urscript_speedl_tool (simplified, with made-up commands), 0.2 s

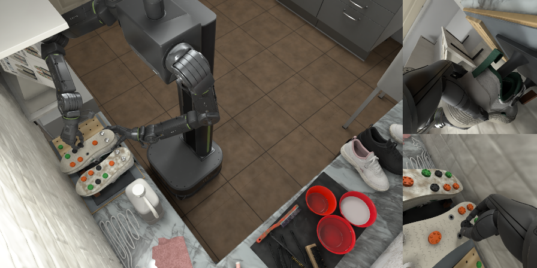R -506 1060 545, 6 100 2, -36 5 -93, 7, tips 13 26 104, 13 54 105, 5 38 53, -8 35 47, -18 35 43. L -423 1143 606, -78 -7 -62, 62 1 -78, 68, tips 14 7 104, 18 -71 106, 4 -76 106, -10 -77 103, -22 -75 92. Base. Camera 1271, 0 87 49, 100 0 0

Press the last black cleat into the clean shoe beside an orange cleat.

right: speedl(in_tool([0.053, 0.072, 0.008, 0.03, 0.01, -0.28]), a=5)
right: rq_move(255)
right: set_thumb([0.000, 0.000, 0.000])
right: set_index([0.000, 0.000, 0.000])
right: set_middle([0.000, 0.000, 0.000])
right: set_ring([0.000, 0.000, 0.000])
right: set_little([0.000, 0.000, 0.000])
left: speedl(in_tool([0.000, 0.002, 0.000, 0.00, 0.00, 0.00]), a=5)
left: rq_move(86)
left: set_thumb([0.000, 0.000, 0.000])
left: set_index([0.000, 0.000, 0.000])
left: set_middle([0.000, 0.000, 0.000])
left: set_ring([0.000, 0.000, 0.000])
left: set_little([0.000, 0.000, 0.000])
set_base([0.000, 0.000, 0.00])
